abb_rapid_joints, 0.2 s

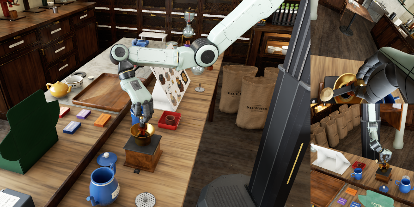R joints -2 40 58 36 -113 -108, 638 124 229, 1 0 -100, -50 87 0, 16, tips 20 36 149, 31 72 150, 8 71 150, -13 51 67. Torso joints 836. Base. Camera 697 994 817, -11 -85 -52, -99 13 0
MoveAbsJ [-2.3,40.3,58.2,35.7,-112.7,-107.6], vmax, fine, tool0;
g_MoveTo 16.3;
Set_thumb [19.7,36.1,148.7];
Set_index [30.8,71.8,150.0];
Set_middle [7.5,71.3,149.7];
Set_ring [-13.4,51.3,67.5];
Set_torso [836.4];
Set_base [0.0,0.0,0.0];

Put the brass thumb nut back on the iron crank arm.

MoveAbsJ [-2.8,41.6,54.8,34.4,-112.8,-111.9], vmax, fine, tool0;
g_MoveTo 1.5;
Set_thumb [21.3,52.5,143.7];
Set_index [29.5,63.9,147.4];
Set_middle [7.3,63.8,146.7];
Set_ring [-13.3,50.5,68.0];
